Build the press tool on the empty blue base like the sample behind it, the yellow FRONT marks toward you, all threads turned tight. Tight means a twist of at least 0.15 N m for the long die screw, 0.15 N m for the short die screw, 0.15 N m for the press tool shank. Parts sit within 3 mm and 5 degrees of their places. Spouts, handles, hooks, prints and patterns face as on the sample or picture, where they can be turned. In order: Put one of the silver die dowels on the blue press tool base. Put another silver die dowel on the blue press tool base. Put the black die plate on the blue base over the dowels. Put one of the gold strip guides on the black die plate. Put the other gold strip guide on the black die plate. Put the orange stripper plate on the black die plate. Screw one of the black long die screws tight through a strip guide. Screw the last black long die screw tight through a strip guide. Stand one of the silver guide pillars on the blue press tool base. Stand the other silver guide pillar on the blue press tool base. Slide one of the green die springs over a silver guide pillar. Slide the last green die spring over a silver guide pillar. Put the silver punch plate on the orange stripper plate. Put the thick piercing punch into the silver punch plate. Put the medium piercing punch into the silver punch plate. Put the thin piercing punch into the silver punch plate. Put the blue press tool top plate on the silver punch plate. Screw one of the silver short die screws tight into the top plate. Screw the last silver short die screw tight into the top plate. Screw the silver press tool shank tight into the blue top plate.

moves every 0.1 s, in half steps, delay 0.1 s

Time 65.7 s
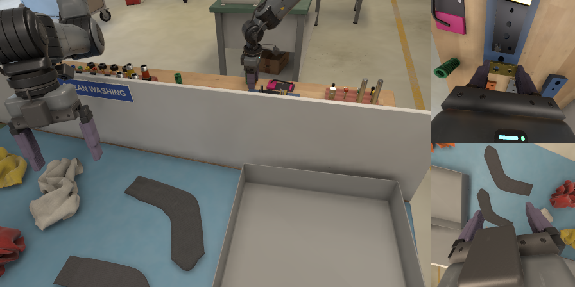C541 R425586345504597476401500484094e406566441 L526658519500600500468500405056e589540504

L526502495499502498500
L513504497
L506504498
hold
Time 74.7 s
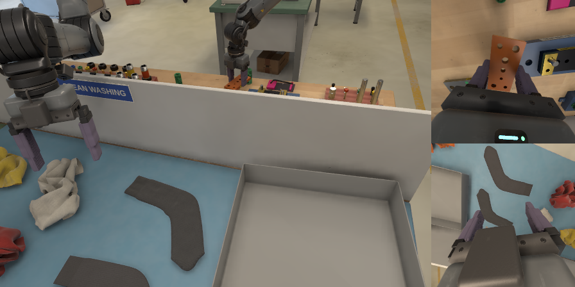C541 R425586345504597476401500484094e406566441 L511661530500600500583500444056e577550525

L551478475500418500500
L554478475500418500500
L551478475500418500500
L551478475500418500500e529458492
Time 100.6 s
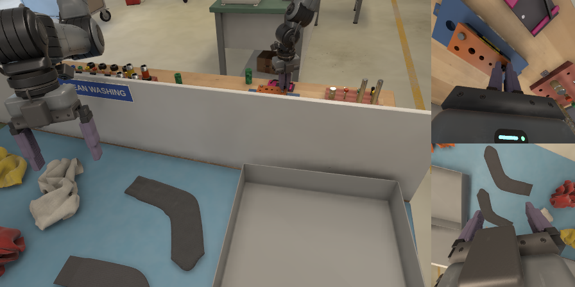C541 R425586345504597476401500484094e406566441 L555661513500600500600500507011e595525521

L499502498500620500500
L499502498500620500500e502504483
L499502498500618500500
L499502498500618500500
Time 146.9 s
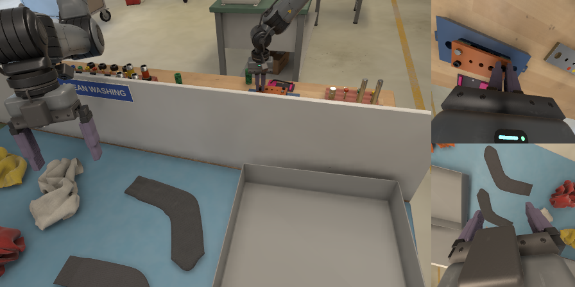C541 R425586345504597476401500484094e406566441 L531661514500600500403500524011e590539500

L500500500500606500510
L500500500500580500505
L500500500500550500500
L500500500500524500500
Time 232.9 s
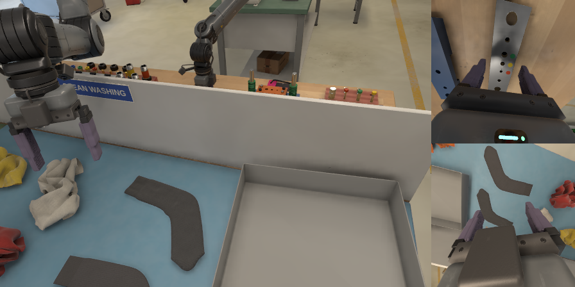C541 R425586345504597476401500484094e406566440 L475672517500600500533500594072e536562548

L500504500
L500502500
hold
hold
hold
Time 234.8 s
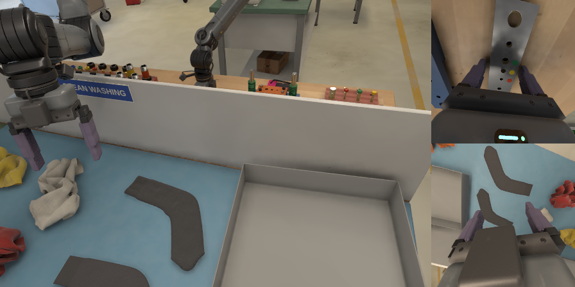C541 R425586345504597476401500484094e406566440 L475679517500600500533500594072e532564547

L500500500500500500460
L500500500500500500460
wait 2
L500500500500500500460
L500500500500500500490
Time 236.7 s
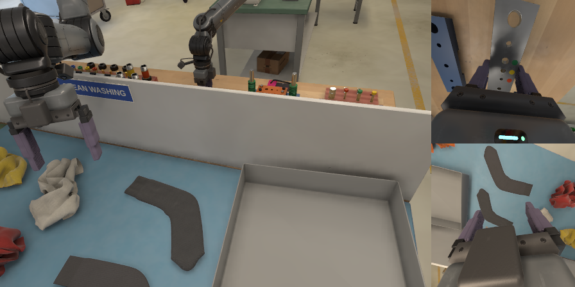C541 R425586345504597476401500484094e406566440 L476663517500600500533500594056e540560549

L532410498e544480504
L549418497e554474501
L567430498
L590450495
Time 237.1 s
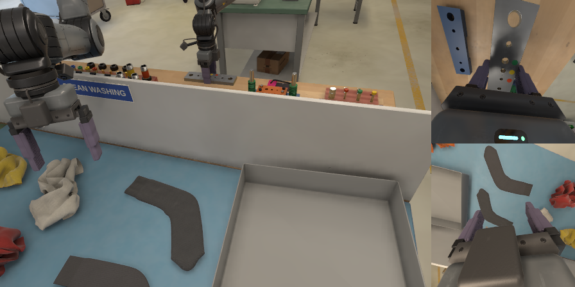C541 R425586345504597476401500484094e406566440 L483644516500600500533500594056e550555550

L603470492
L609480493
L610484494
L613486495e601406443
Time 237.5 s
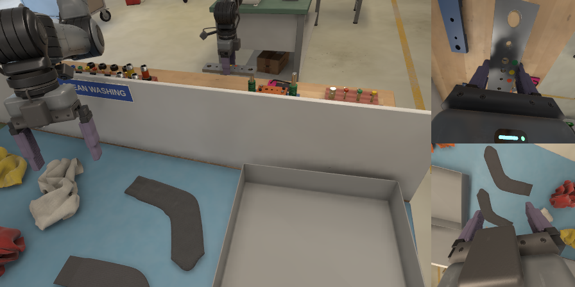C541 R425586345504597476401500484094e406566440 L504637515500600500533500594056e572540548

L613486492499502498500e592408430
L611488491
L603492495
L584498497
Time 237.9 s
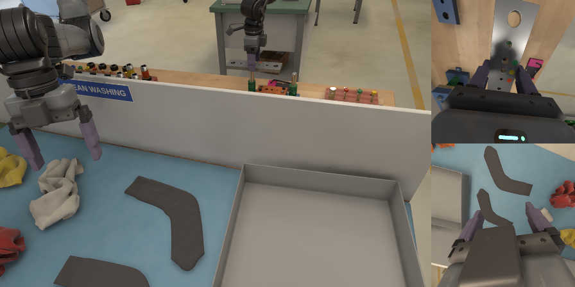C541 R425586345504597476401500484094e406566440 L528635514500600499534501594056e592520534

L563504496
L538508496
L522508498
L508504501
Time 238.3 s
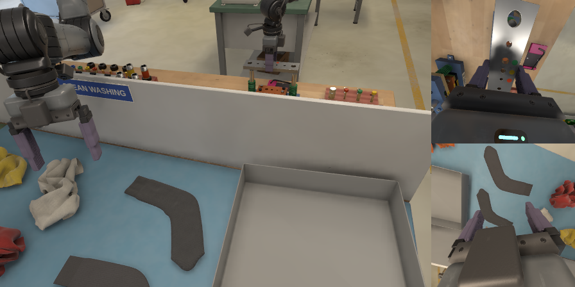C541 R425586345504597476401500484094e406566440 L542637513500600500534500594056e598512526

L503500500
hold
hold
hold
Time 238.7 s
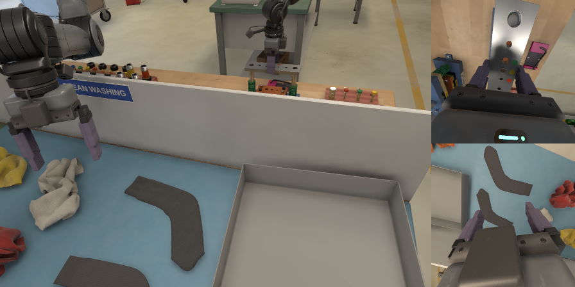C541 R425586345504597476401500484094e406566440 L543639513500600500534500594056e597513527

L501498502
L503504500
L502504499
L502502499
L500500500
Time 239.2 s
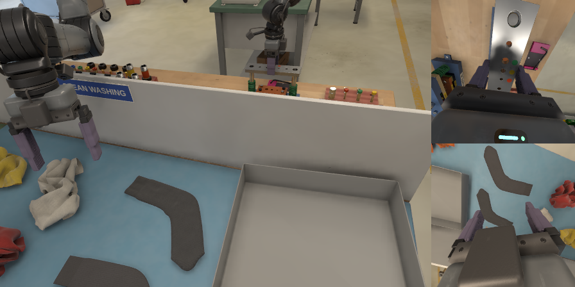C541 R425586345504597476401500484094e406566440 L543641513500600499534500594056e597514527

hold
hold
L503494500
hold
hold
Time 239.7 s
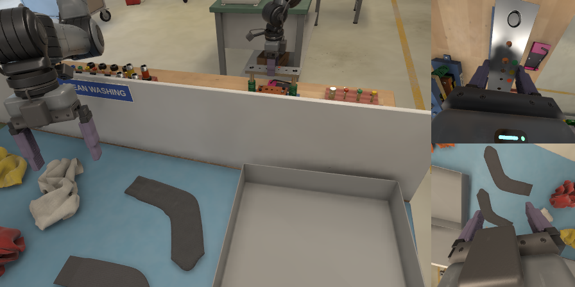C541 R425586345504597476401500484094e406566440 L543642513500600499534500594056e596515528

L500504500
L500516500
L500528500
L500534500
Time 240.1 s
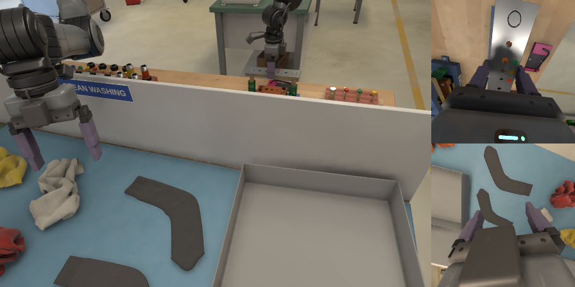C541 R425586345504597476401500484094e406566440 L543646513500600500534500594056e595517529

L500530500
L500520500
L503512500
L503506500
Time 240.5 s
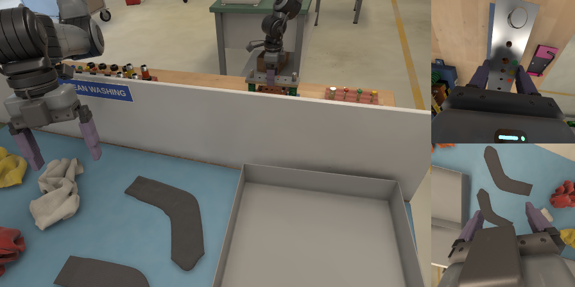C541 R425586345504597476401500484094e406566440 L543653513500600499534500594056e592523533

L502502499
L502500499500500500500
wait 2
L500496500
L500500500500500500510
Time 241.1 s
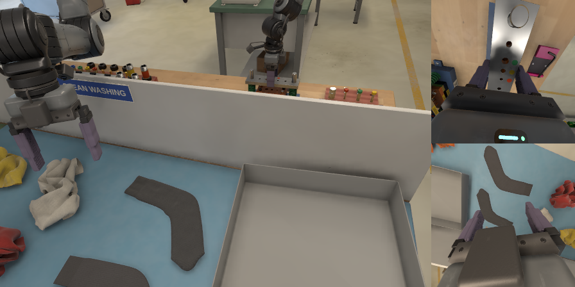C541 R425586345504597476401500484094e406566441 L543654513500600500534500594056e591524533

L500500500500500500508
hold
hold
hold
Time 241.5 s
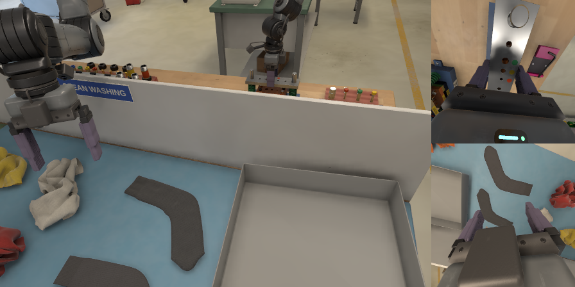C541 R425586345504597476401500484094e406566440 L543654513500600500534500594057e591524533

hold
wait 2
L500488500
L500472500
L504450499500502500500
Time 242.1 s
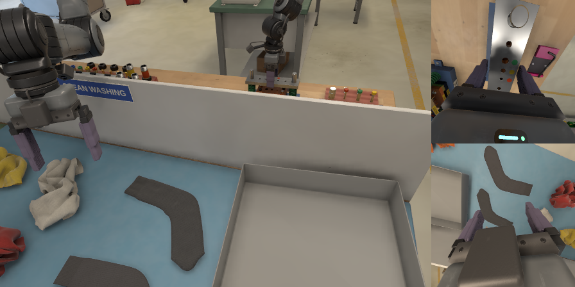C541 R425586345504597476401500484094e406566440 L543653513500600500534500594064e591524533

L512434498500504500500
L533430494500510500500
L554438491500518500464
L576462486500528500500
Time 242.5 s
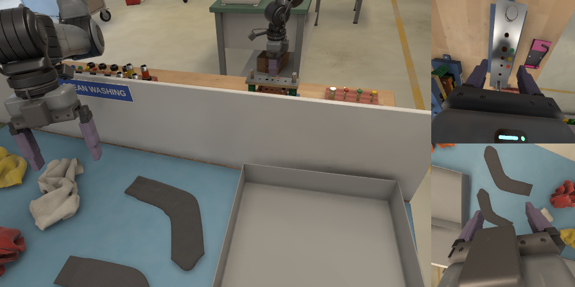C541 R425586345504597476401500484094e406566440 L547640513500600500538500593064e598511525

L589488483500532500500
L596510483500534500500
L600522485500536500500
L599524483500536500500
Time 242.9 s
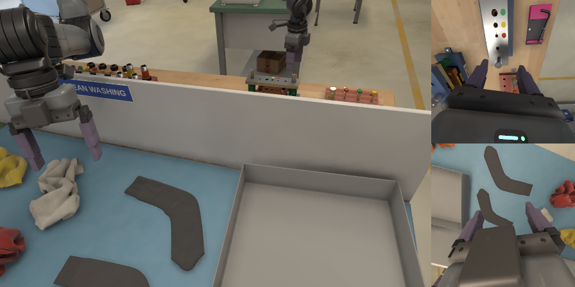C541 R425586345504597476401500484094e406566440 L565636509500600500558500581056e603498513

L599524483502534499500
L599526483500534500500
L597526484500536500500
L597524484500536500500
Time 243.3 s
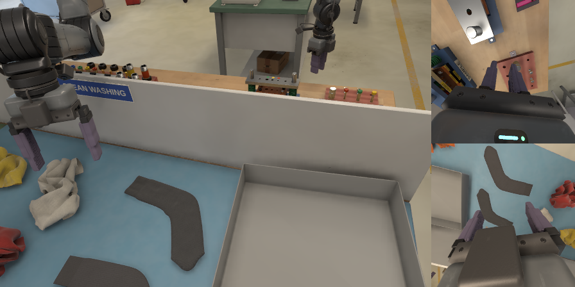C541 R425586345504597476401500484094e406566440 L587642506500600500578500563028e603498512

L596524483500534500500
L597526484502534499500
L594528484500534497500
L587534484499530498500
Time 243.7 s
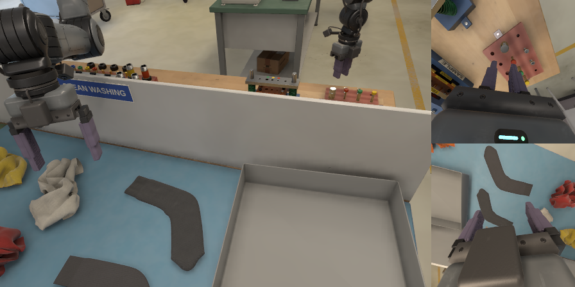C541 R425586345504597476401500484094e406566440 L609647502500600500592500540028e602503516

L574538487500526500500
L552536492500520500500
L533532494500512500500
L517526499502506499500
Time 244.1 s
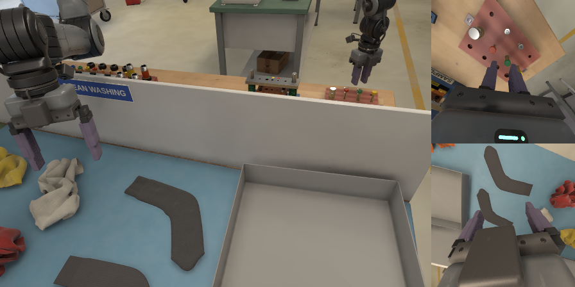C541 R425586345504597476401500484094e406566440 L625655499499600500598501521028e598517519

L507520499
L503512500
L500506500
hold
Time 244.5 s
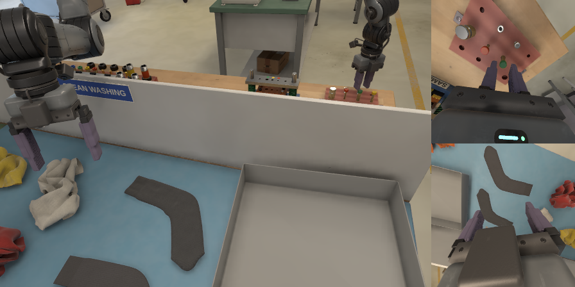C541 R425586345504597476401500484094e406566440 L627660499500600500598500518028e596524519

hold
hold
L502510499
L502518499
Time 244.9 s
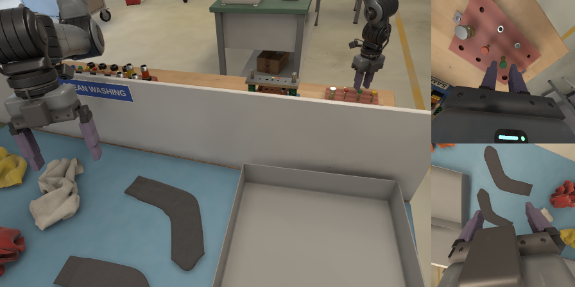C541 R425586345504597476401500484094e406566440 L627660499500600500598500518028e596524519

L497520500
L500516500
L501512502
hold
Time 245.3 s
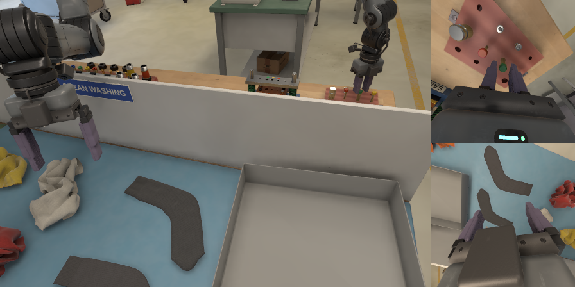C541 R425586345504597476401500484094e406566440 L627664499500600500598500518028e594529518

L500502500
L500500500500502500472
hold
hold
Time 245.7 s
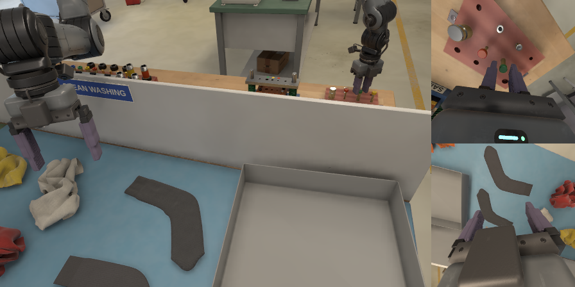C541 R425586345504597476401500484094e406566440 L627665499500600500598500517028e593530518

hold
hold
hold
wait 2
L500486500
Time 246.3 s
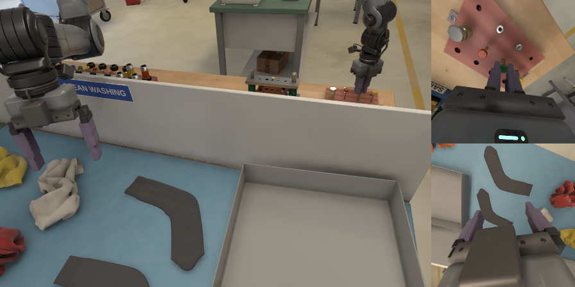C541 R425586345504597476401500484094e406566440 L627665499500600500599500517016e593530518

L500470500
L503448500
L500430500
L488420502500504500500
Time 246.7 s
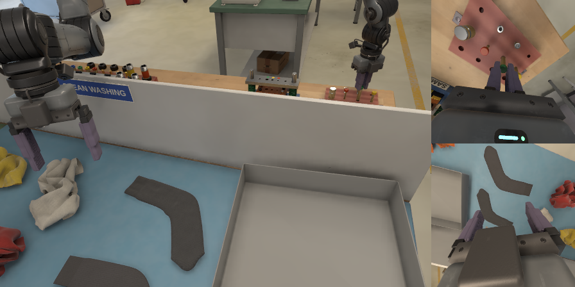C541 R425586345504597476401500484094e406566440 L627658499500600500598500517016e596522519

L470422504500508500500
L448430508498514501500
L429440513500518503500
L413452516501520502500
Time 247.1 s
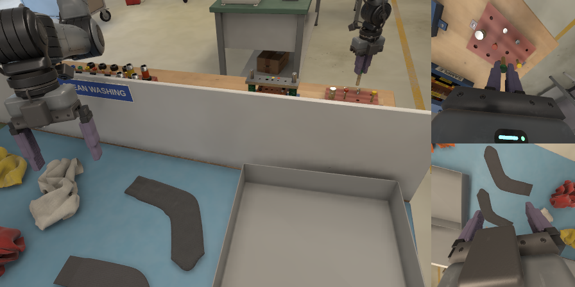C541 R425586345504597476401500484094e406566440 L621641500501600500599499511016e603499512

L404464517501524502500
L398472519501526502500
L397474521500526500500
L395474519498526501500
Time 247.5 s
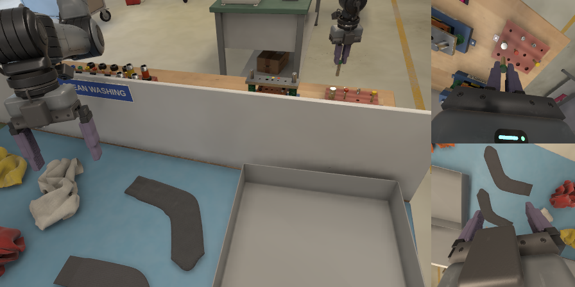C541 R425586345504597476401500484094e406566440 L600632504500600501600500493016e603487503

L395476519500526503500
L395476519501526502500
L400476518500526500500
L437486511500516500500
